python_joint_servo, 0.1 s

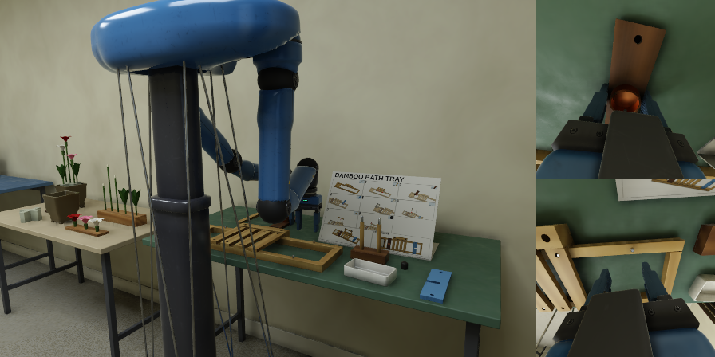R joints -8 -14 123 0 -110 0, 340 -178 892, 0 1 -100, 14 -99 -1, 56. L joints -16 35 44 0 -79 17, 606 69 812, 0 0 -100, 2 -100 0, 57. Torso joints 741. Base. Camera -860 -769 1306, 83 53 -17, 53 -85 -2
right.servo_j([-0.137, -0.239, 2.152, 0.007, -1.912, 0.003])
right.gripper.move(0.056)
left.servo_j([-0.273, 0.615, 0.775, -0.004, -1.385, 0.293])
left.gripper.move(0.057)
torso.move(0.741)
base.move(0.000, 0.000, 0.000)

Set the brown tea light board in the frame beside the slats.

right.servo_j([-0.137, -0.240, 2.154, 0.007, -1.911, 0.003])
left.servo_j([-0.273, 0.584, 0.880, -0.004, -1.460, 0.293])
left.gripper.move(0.048)
